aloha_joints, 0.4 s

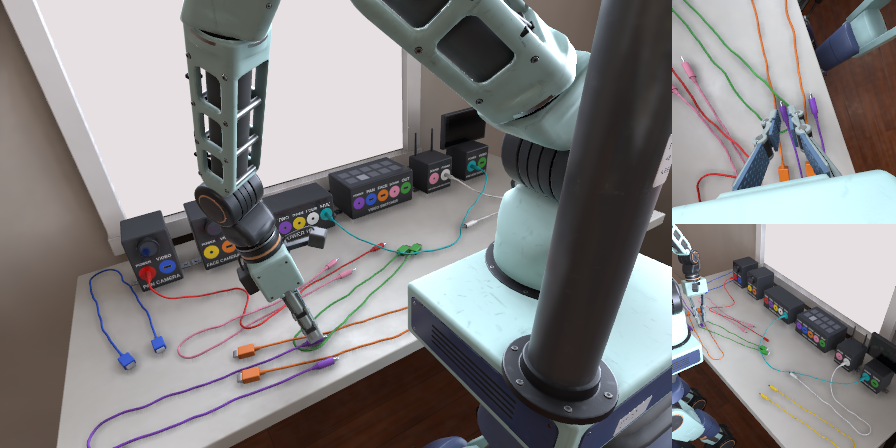R joints -82 43 -36 122 27 38 124, 269 243 824, -4 -26 -96, -99 11 1, 16. Torso joints 367. Base. Camera -208 390 1303, 79 -36 -50, -46 -88 -10
[-1.432, 0.758, -0.620, 2.127, 0.467, 0.657, 2.171, 0.11, 0.367, 0.000, 0.000, 0.000]

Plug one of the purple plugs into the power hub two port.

[-1.408, 0.808, -0.581, 2.111, 0.497, 0.615, 2.156, 0.11, 0.366, 0.000, 0.000, 0.000]
